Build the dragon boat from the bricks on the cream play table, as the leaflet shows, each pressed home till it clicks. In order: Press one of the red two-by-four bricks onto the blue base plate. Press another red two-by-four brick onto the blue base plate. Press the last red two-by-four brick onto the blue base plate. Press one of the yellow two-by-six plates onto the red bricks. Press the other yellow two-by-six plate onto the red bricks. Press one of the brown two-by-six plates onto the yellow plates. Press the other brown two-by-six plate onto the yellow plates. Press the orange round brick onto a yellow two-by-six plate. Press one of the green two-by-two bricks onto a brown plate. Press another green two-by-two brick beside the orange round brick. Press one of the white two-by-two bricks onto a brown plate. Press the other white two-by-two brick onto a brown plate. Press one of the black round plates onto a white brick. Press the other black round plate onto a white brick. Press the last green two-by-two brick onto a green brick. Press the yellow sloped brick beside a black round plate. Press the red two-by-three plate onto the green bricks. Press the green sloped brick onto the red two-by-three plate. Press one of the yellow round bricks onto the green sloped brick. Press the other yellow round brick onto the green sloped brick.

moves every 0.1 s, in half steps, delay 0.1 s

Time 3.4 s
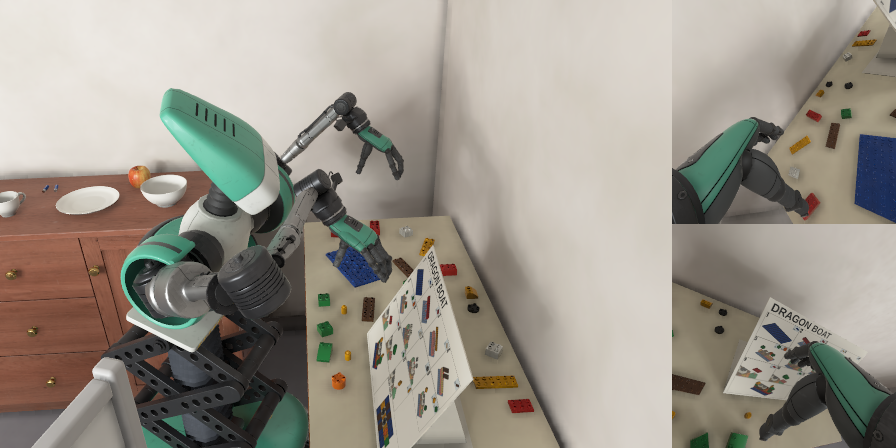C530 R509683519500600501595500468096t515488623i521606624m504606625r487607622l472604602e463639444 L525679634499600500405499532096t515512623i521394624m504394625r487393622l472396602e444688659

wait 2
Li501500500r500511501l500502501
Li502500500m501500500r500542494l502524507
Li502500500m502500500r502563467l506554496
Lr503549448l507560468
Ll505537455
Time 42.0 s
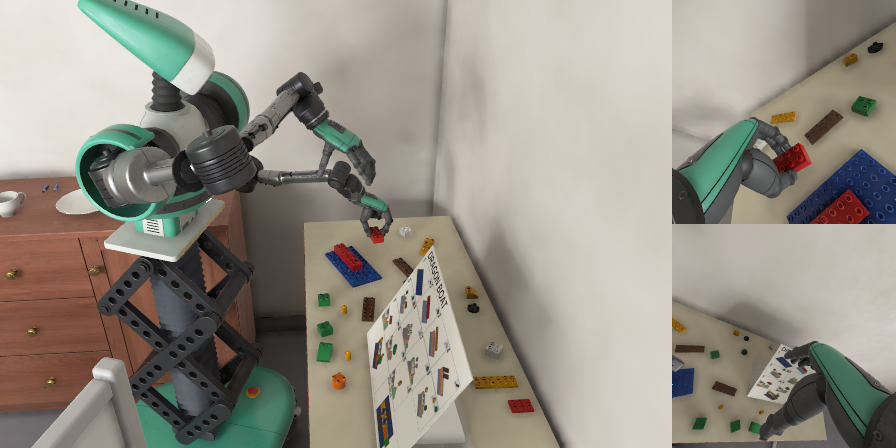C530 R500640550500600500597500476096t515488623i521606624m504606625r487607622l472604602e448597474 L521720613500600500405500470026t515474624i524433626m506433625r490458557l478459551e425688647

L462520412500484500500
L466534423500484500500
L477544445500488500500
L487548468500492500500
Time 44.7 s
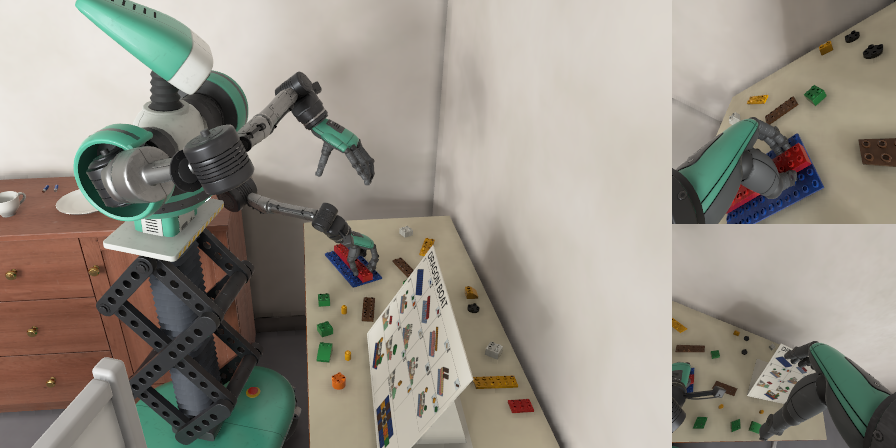C530 R500640550500600500597500476096t515488623i521606624m504606625r487607622l472604602e448597474 L512738593501600499411500455025t515474624i523434625m506434624r490457556l478458551e421692633

hold
L498528500501500504500t505464485m500517493
L498520500i497520493m500517493
L498512500e502498507
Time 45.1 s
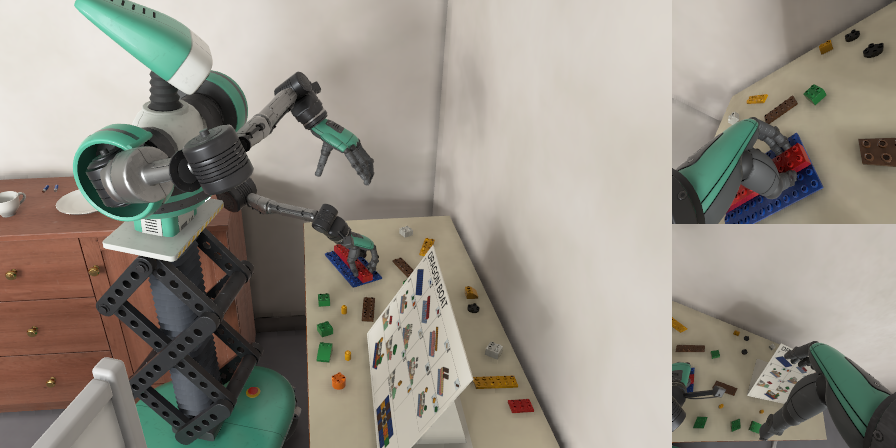C530 R499640550500600500597500476096t515488623i521606624m504606625r487607622l472604602e448597474 L512738593501600499411500455025t514474624i524434625m506434624r490457556l478458551e421692633

L498506500
L498500500
L498500500
hold
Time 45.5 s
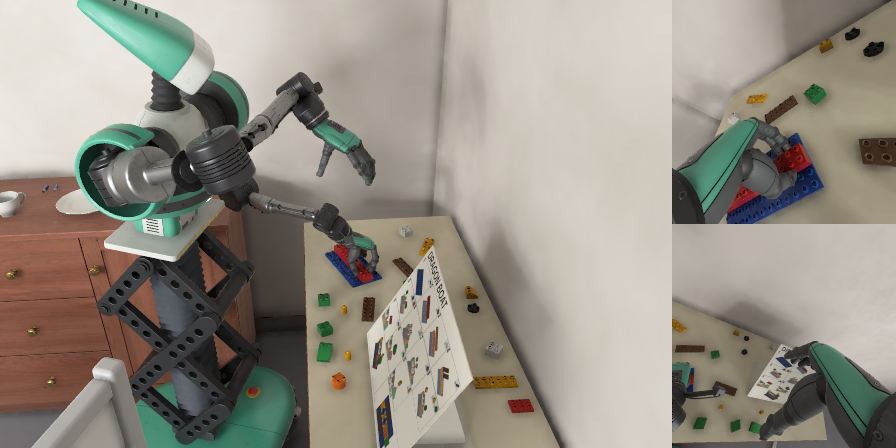C530 R500640550500600500597500476096t515488623i521606624m504606625r487607622l472604602e448597474 L512737593499600499411499455025t515474624i523434625m507434624r490457556l478458551e421692634

hold
Lt504465486i498519494
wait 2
L500500500t502482495i499510497m499509497
Lt500499500i499500500m500501500
L500498500t500501500i500499500m500499500
Lt500501500i500498500m500498500
L500488500t500501500i500498500m500498500
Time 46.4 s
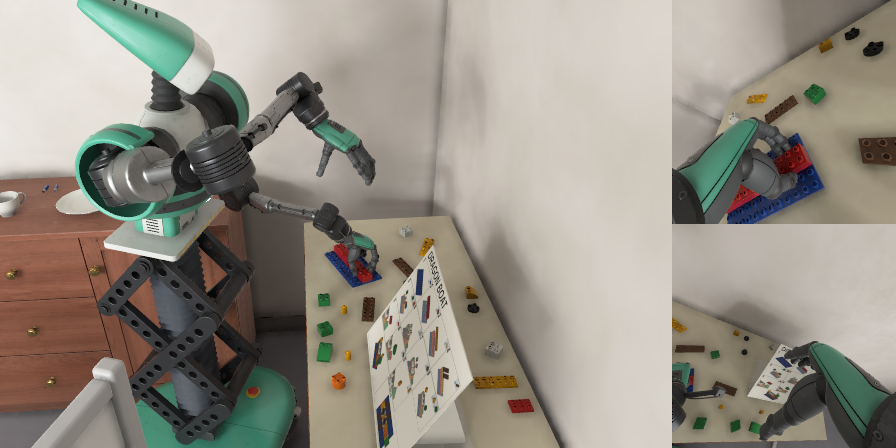C530 R500640550500600500597500476096t515488623i521606624m504606625r487607622l472604602e448597474 L512737593499600500411499455030t515477624i523432626m507432625r490457556l478458551e421692634

L500474500t500502500i500497500m500498500
L500460500t500508500i500493500m500492500r500502504l500501503
L500450500t500506500m500494500r500501503
L500450500r500502507l501502506
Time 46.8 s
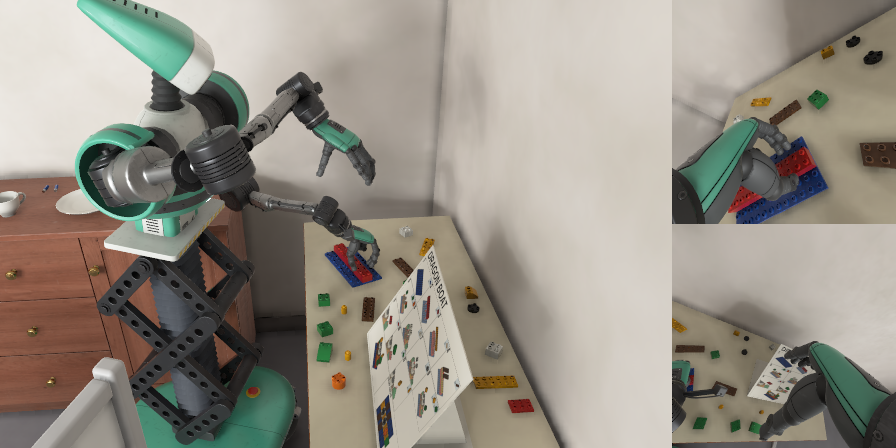C530 R500640550500600500597500476096t515488623i521606624m504606625r487607622l472604602e448597474 L512729593499600499411499455042t515483624i523426626m507425625r490458559l478459553e422692634

L500460500r500501504l500501503
L500478500t500499500r500500504l500500503
Lr500500502l500500502
Lr500500502
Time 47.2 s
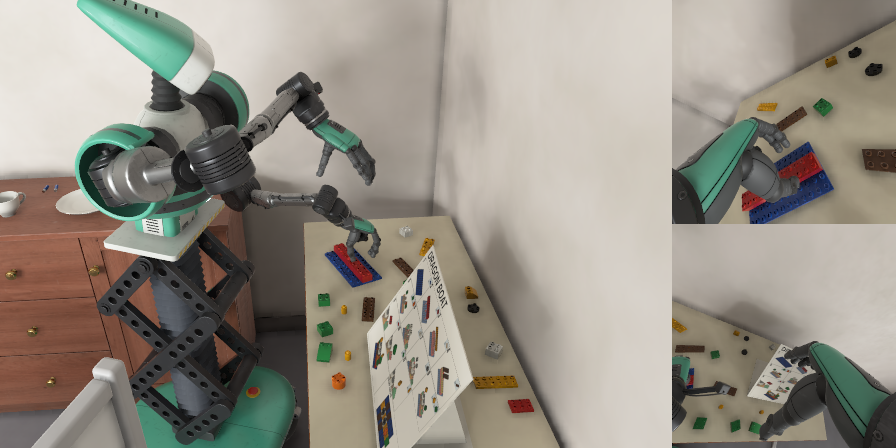C530 R500640550500600500597500476096t515488623i521606624m504606625r487607622l472604602e448597474 L512724594499600499411499455043t515482624i523424626m507424625r490459564l478460558e423692634

Ll501500502
Lr500500501
Lt500503501i499495501m499504498
Lt500512501i497485501m499517488
Lt500522500i495477500m499530469r500501501
Lt500525498i494478497m500525459l500501500
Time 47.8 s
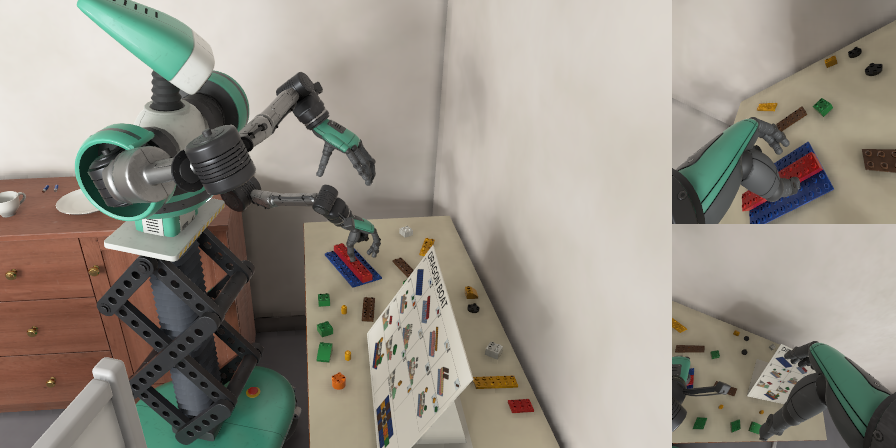C530 R500640550500600500597500476096t515488623i521606624m504606625r487607622l472604602e448597474 L512724593499600499411499455047t515487625i522418627m506432621r490459565l479460559e423692634

Lt501518498i495486497m501513468
Lm501502482
Lt500503499m500500492
Lm500500496
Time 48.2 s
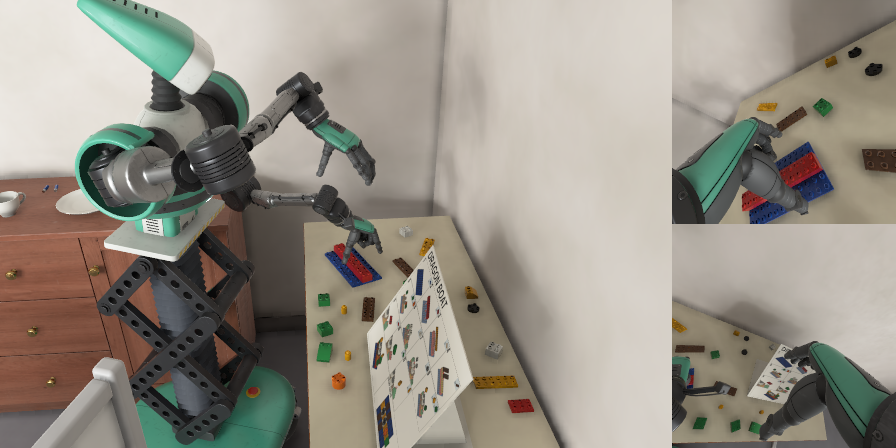C530 R500640550500600500597500476096t515488623i521606624m504606625r487607622l472604602e448597474 L512724593499600499411499455070t515511623i516396624m506457578r490460566l479461559e423692634

hold
hold
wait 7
L512494509500504498500t500490502i499509502
L528492519500508498500t500485502i499515502
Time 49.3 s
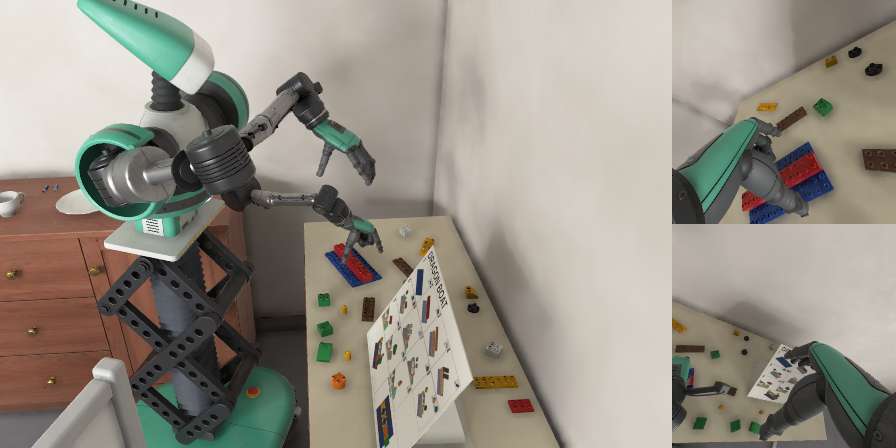C530 R500640550500600500597500476096t515488623i521606624m504606625r487607622l472604602e448597474 L512724593499600499411499455072t515512623i516395624m506457574r490460566l479461559e423692634

L547498534500516500500t500485499i500515497
L563508547500526500500t500489494i500511493
L575516556500534500500t500490488i500510486
L580520559500536500500t501490485i501511486
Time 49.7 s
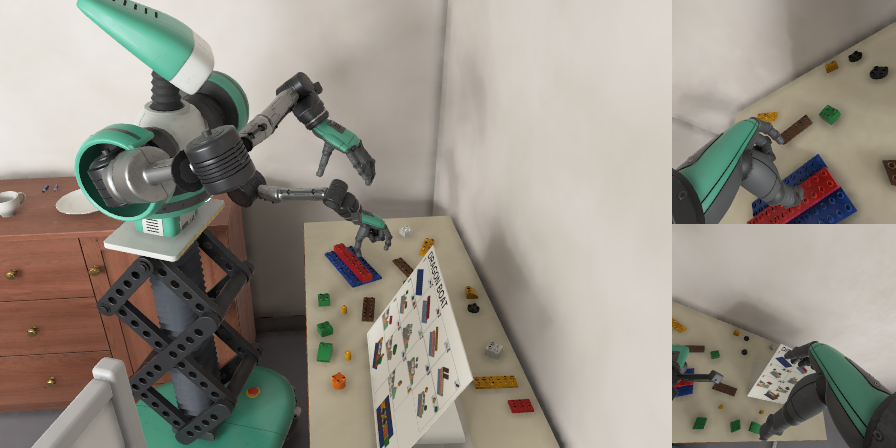C530 R500640550500600500597500476096t515488623i521606624m504606625r487607622l472604602e448597474 L522724600499600500406499466045t515495622i515413622m506457574r490460566l479461559e428690639

L583520562500536500500t501490488i501508490
L585522565500538500500t501495493i501503496
L585522565498538500500t500497497i500501499
L583522564499538498500
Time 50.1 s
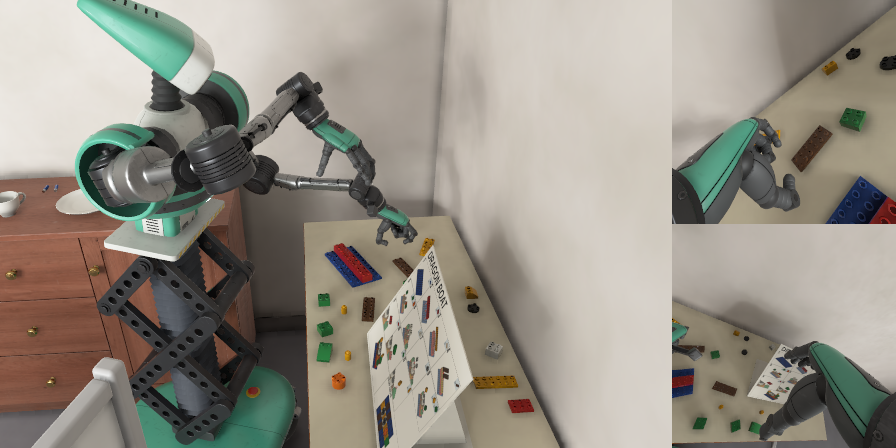C530 R500640550500600500597500476096t515488623i521606624m504606625r487607622l472604602e448597474 L539729614498600501400498494027t516482607i516425608m506457574r490460566l479461559e438684648

L581522562499536498500t500499500
L576522558499532498500
L565522551500528498500
L551520542500522498500
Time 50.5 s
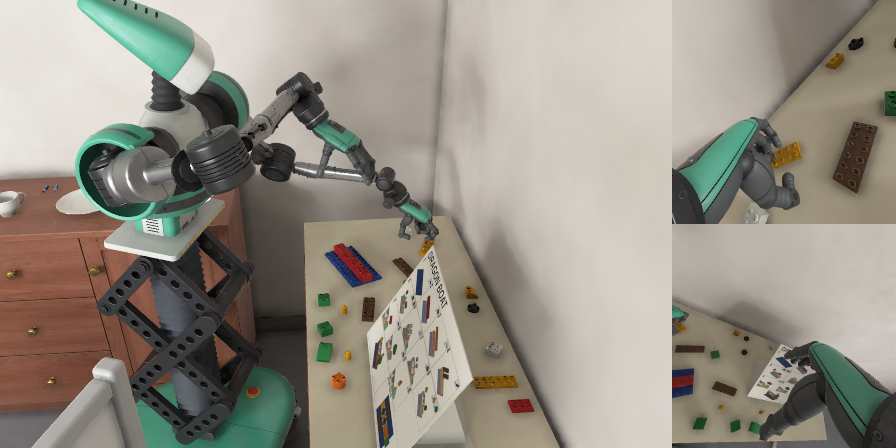C530 R500640550500600500597500476096t515488623i521606624m504606625r487607622l472604602e448597474 L557734627498600500402498521026t516481606i516425608m506457574r490460566l479461559e452675650

L531520524
L512520511500504498500
L503514503
hold
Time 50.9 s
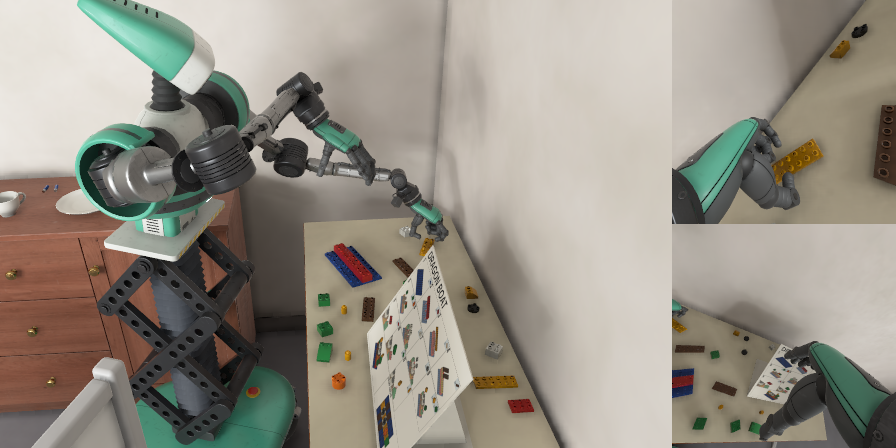C530 R500640550500600500597500476096t515488623i521606624m504606625r487607622l472604602e448597474 L564739633499600500405499532026t516481606i516425608m506457574r490460566l479461559e461671646

hold
hold
hold
L499510498t501495500i501505500
L500520494
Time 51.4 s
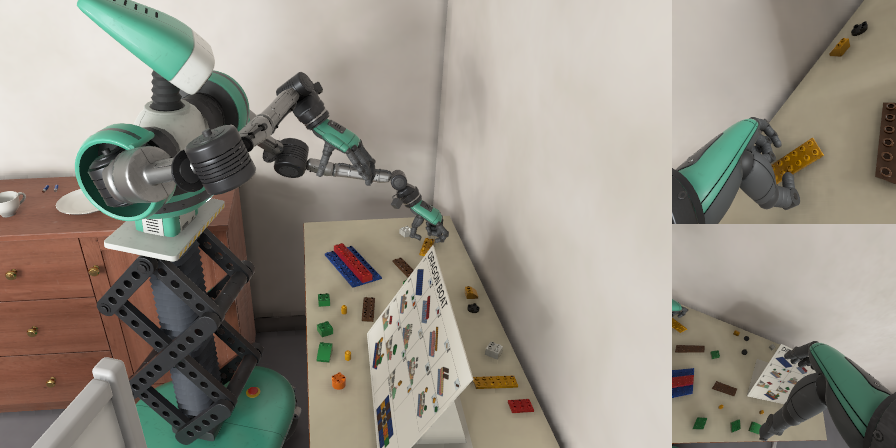C530 R500640550500600500597500476096t515488623i521606624m504606625r487607622l472604602e448597474 L565739633499600500405499531026t516481606i516425608m506457574r490460566l479461559e461671646

L500520494i500505500
L499516496t500499500i501505500
L500508498i501505500
L500502500t500498500i501505500
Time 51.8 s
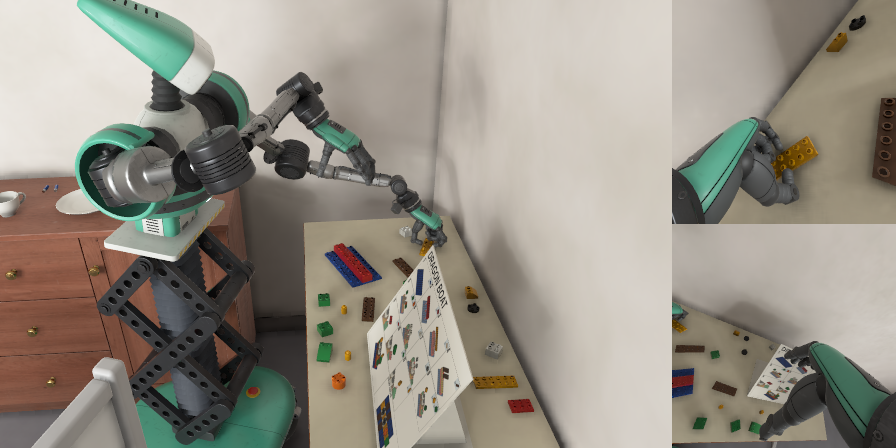C530 R500640550500600500597500476096t515488623i521606624m504606625r487607622l472604602e448597474 L564744631499600500405499531017t517476606i517432608m506457574r490460566l479461559e462671643

Lt500496500i500505500
Lt500500499i500501500
Lt500497499i500503499m500500499r500500499
Lt500495498i501505497m500500497r500500497l501499498
